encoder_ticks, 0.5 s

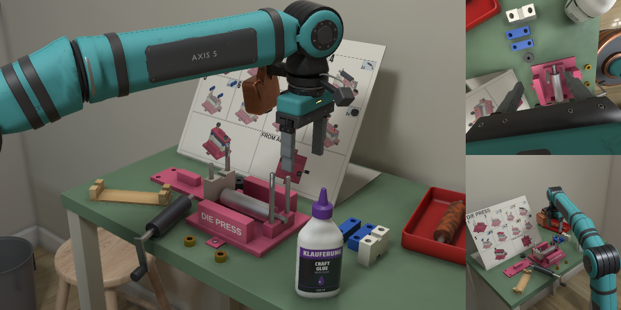R joints 41 14 72 0 94 -116, 613 -479 162, 0 0 -100, -97 26 0, 82. Camera -274 -767 578, 82 40 -41, 43 -90 -1
2515,2203,2869,2051,3120,728,82

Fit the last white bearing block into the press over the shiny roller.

2596,2292,2811,2047,3086,647,82
